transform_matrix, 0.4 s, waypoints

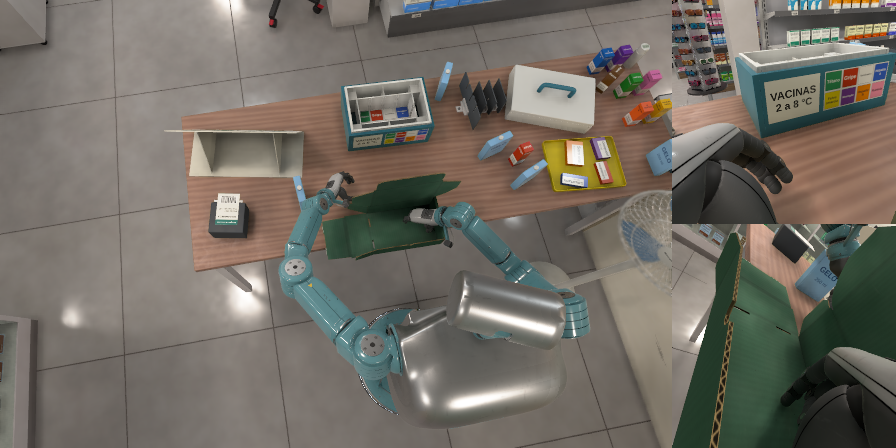R 462 -39 797, 1 1 -100, 56 83 2, 49, tips 15 1 124, 15 85 126, 6 44 74. L 629 163 824, -5 -60 -80, -99 11 -2, 49, tips 15 -15 124, 21 -79 125, 4 -79 125. Base. Camera 71 331 2278, 29 -6 -96, -19 -98 0
right matrix: -0.830 0.558 0.012 0.462 0.558 0.829 0.013 -0.039 -0.002 0.017 -1.000 0.797; gripper: 0.049; thumb: 0.015 0.001 0.124; index: 0.015 0.085 0.126; middle: 0.006 0.044 0.074
left matrix: -0.093 -0.994 -0.052 0.629 -0.792 0.106 -0.602 0.163 0.604 -0.015 -0.797 0.824; gripper: 0.049; thumb: 0.015 -0.015 0.124; index: 0.021 -0.079 0.125; middle: 0.004 -0.079 0.125
base: 0.000 0.000 0.000

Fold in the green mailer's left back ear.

right matrix: -0.829 0.559 -0.003 0.459 0.559 0.829 -0.001 -0.043 0.002 -0.002 -1.000 0.777; gripper: 0.046; thumb: 0.015 0.007 0.125; index: 0.015 0.090 0.125; middle: 0.006 0.044 0.073
left matrix: -0.081 -0.995 -0.064 0.602 -0.632 0.101 -0.768 0.166 0.771 -0.022 -0.637 0.819; thumb: 0.015 -0.014 0.124; middle: 0.004 -0.078 0.125
